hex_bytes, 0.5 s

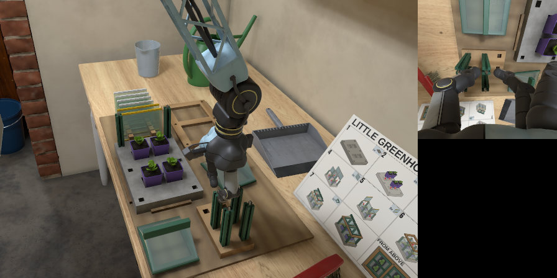R 64 614 670, -4 100 7, -38 -8 92, 28, tips 0 -27 176, 30 122 159, 0 24 178, -30 124 157. Base. Camera 787, 4 57 82, 100 -6 0

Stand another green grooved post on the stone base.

7FD7E68B6800800800D0F800800800800800800800800800800800800800800800
